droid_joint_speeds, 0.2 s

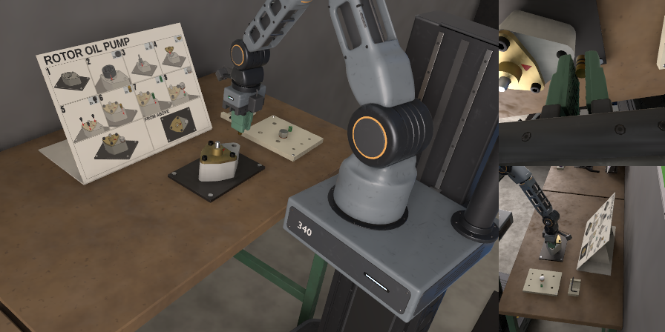R joints 95 32 114 0 34 -10, 25 -414 108, 0 0 -100, -100 -9 0, 11. Torso joints 591. Base. Camera 832 405 737, -61 -58 -55, -74 67 11

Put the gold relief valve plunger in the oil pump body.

[-0.21, 0.03, 0.14, -0.04, -0.18, 0.00, 1.00, 0.000, 0.000, 0.000, 0.00]
